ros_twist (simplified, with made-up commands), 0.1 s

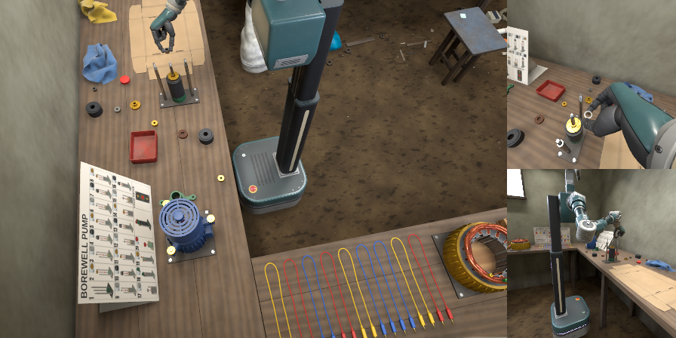R 406 -204 1050, 2 50 -87, 100 -4 0, 6, tips 16 31 125, 16 58 126, 7 45 63, -10 43 56, -22 41 51. Base. Camera 348 811 2036, -13 -41 -90, -97 24 3

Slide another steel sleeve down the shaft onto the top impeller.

twist: {linear: {x: -0.012, y: 0.011, z: 0.017}, angular: {x: 0.00, y: 0.00, z: 0.00}}
gripper: {position: 0.000}
thumb: {thumb_x: 0.000, thumb_y: -0.018, thumb_z: 0.006}
index: {index_x: -0.002, index_y: 0.019, index_z: 0.006}
middle: {middle_x: 0.000, middle_y: 0.000, middle_z: 0.000}
ring: {ring_x: 0.000, ring_y: 0.000, ring_z: 0.000}
little: {little_x: 0.000, little_y: 0.000, little_z: 0.000}
cmd_vel: {linear: {x: 0.000, y: 0.000}, angular: {z: 0.00}}
